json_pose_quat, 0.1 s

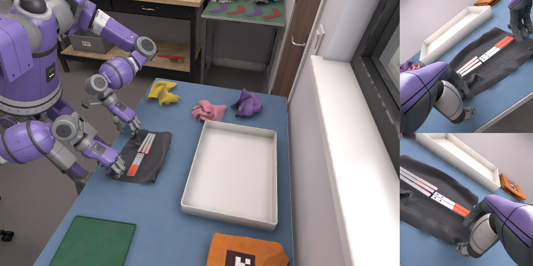R 376 -228 28, 1 3 -100, 100 -1 1, 34, tips 15 22 124, 21 71 125, 4 71 125, -12 73 122. L 340 -41 28, -1 -3 -100, -100 6 0, 27, tips 16 -28 123, 21 -69 124, 4 -71 124, -13 -73 122. Base. Camera 790 -712 762, -15 71 -69, 97 24 3
{"right": {"position": [0.376, -0.228, 0.028], "rotation": [0.008, -0.711, -0.703, -0.017], "gripper": 0.034, "thumb": [0.015, 0.022, 0.124], "index": [0.021, 0.071, 0.125], "middle": [0.004, 0.071, 0.125], "ring": [-0.012, 0.073, 0.122]}, "left": {"position": [0.340, -0.041, 0.028], "rotation": [0.013, 0.687, -0.727, 0.010], "gripper": 0.027, "thumb": [0.016, -0.028, 0.123], "index": [0.021, -0.069, 0.124], "middle": [0.004, -0.071, 0.124], "ring": [-0.013, -0.073, 0.122]}, "base": [0.000, 0.000, 0.000]}

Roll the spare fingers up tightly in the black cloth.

{"right": {"position": [0.376, -0.228, 0.024], "middle": [0.004, 0.072, 0.125]}, "left": {"position": [0.343, -0.046, 0.021], "rotation": [0.012, 0.687, -0.726, 0.011], "gripper": 0.025, "thumb": [0.015, -0.028, 0.123], "index": [0.021, -0.070, 0.125], "middle": [0.004, -0.070, 0.125], "ring": [-0.013, -0.072, 0.122]}}
